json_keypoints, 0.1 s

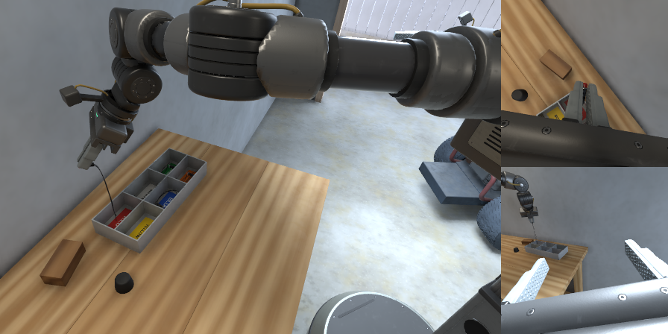R 464 -16 366, 45 89 -7, 88 -43 22, 110. L 431 818 219, 4 58 -81, 100 -7 0, 7. Camera -147 774 673, 65 -38 -66, -43 -90 10
{"right": {"points": [409.1, -123.0, 374.5, 406.7, 11.5, 351.9, 520.5, -44.4, 380.3]}, "left": {"points": [426.8, 748.1, 316.6, 444.8, 816.8, 218.9, 418.0, 818.7, 219.0]}}

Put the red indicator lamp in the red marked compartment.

{"right": {"points": [409.4, -123.1, 374.3, 407.0, 11.5, 351.8, 520.9, -44.5, 380.1]}, "left": {"points": [432.0, 748.9, 286.8, 450.0, 816.2, 188.2, 424.0, 818.1, 188.2]}}
